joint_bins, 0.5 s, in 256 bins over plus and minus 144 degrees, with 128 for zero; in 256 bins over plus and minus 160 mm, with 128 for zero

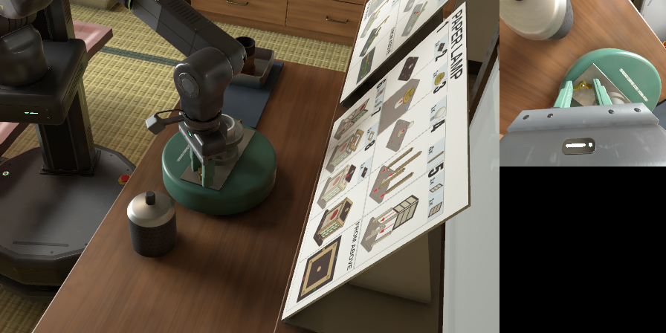R joints -56 57 51 0 72 -64, 485 510 82, 0 0 -100, -87 -49 0, 39. Torso joints 364. Camera 1293 582 849, -74 2 -68, -2 100 5

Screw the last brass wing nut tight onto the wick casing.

128 128 128 128 128 129 55 128
